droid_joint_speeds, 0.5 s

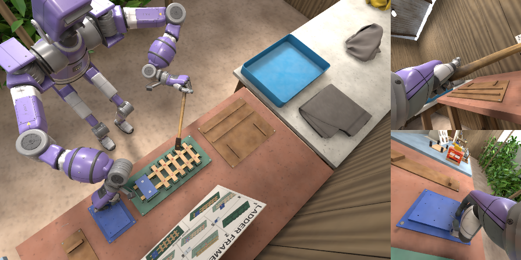R joints 122 33 -92 64 59 -109 140, 634 -332 814, 13 -5 -99, -35 -94 0, 4, tips 17 33 107, 18 60 108, 6 44 74, -10 40 66. L joints 129 57 -121 134 -12 -99 131, 567 243 885, 78 11 -62, -51 -47 -72, 0, tips 63 -96 79, 22 -37 62, 5 -41 52, -12 -41 47. Torso joints 277. Base. Camera 905 -242 1770, -22 37 -90, 76 64 8

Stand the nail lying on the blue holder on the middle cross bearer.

[0.00, 0.00, 0.00, -0.01, 0.00, 0.01, 0.00, 0.96, 0.000, 0.000, 0.000, 0.000, 0.000, 0.000, 0.000, 0.000, 0.000, 0.000, 0.000, 0.000, 0.00, 0.00, 0.00, 0.00, 0.00, 0.00, 0.00, 1.00, 0.000, 0.000, 0.000, 0.000, 0.000, 0.000, 0.000, 0.000, 0.000, 0.000, 0.000, 0.000, 0.000, 0.000, 0.000, 0.000]
